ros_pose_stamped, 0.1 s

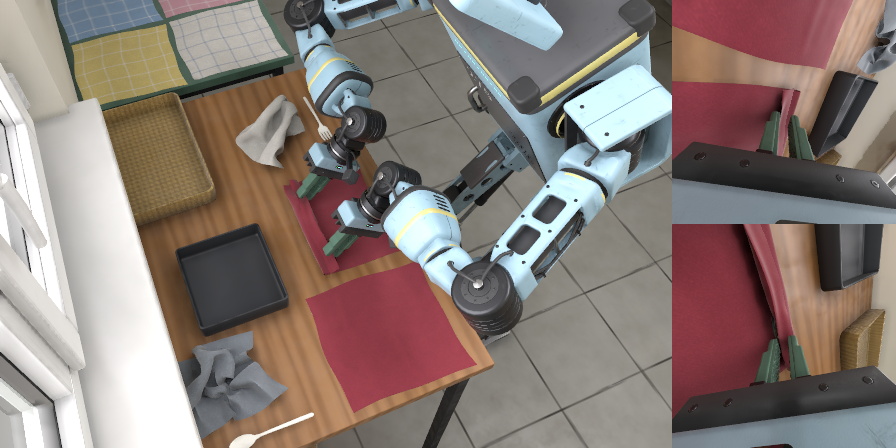R 489 -81 29, 63 -1 -77, 77 -2 63, 14. L 493 76 27, 64 -1 -77, 77 -1 64, 14. Base. Camera 769 722 1148, -23 -52 -83, -92 40 0
right_pose: {position: {x: 0.4891, y: -0.0814, z: 0.0287}, orientation: {x: 0.675, y: 0.657, z: 0.238, w: 0.237}}
right_gripper: {position: 0.0136}
left_pose: {position: {x: 0.4927, y: 0.0759, z: 0.0266}, orientation: {x: 0.671, y: 0.660, z: 0.237, w: 0.240}}
left_gripper: {position: 0.0136}
base: {forward: 0.0000, left: 0.0000, turn_left: 0.000}

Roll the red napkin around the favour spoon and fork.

right_pose: {position: {x: 0.4890, y: -0.0812, z: 0.0287}, orientation: {x: 0.675, y: 0.657, z: 0.238, w: 0.237}}
left_pose: {position: {x: 0.4925, y: 0.0758, z: 0.0266}, orientation: {x: 0.671, y: 0.660, z: 0.237, w: 0.240}}
